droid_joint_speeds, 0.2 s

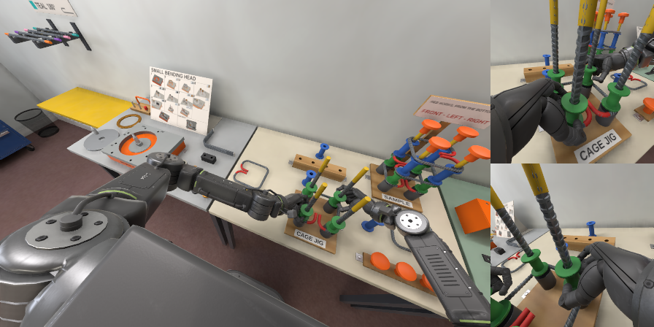R joints 17 44 -28 91 95 -44 7, 510 -164 93, -16 79 -59, 98 18 -2, 24, tips 13 14 90, 13 64 91, 5 37 58, -8 34 51, -18 34 46. L joints 52 33 -95 115 2 -42 120, 412 -74 92, -7 -71 -70, -99 12 -2, 23, tips 14 -14 91, 14 -64 91, 5 -36 59, -8 -34 51, -18 -33 46. Torso joints 797. Base. Camera 124 29 642, 58 25 -78, 40 -92 0

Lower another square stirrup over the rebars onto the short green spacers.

[0.00, 0.03, 0.05, -0.05, 0.08, -0.05, -0.08, 0.70, 0.000, 0.000, 0.000, 0.000, 0.000, 0.000, 0.000, -0.004, 0.012, 0.001, -0.001, 0.006, -0.001, 0.008, 0.000, 0.02, 0.12, 0.00, 0.06, 0.02, 0.06, -0.01, 0.71, 0.000, 0.000, 0.000, 0.000, 0.000, 0.000, 0.000, 0.000, 0.008, 0.000, 0.006, 0.011, 0.000, 0.000, 0.000, 0.000, 0.000, 0.000, 0.00]
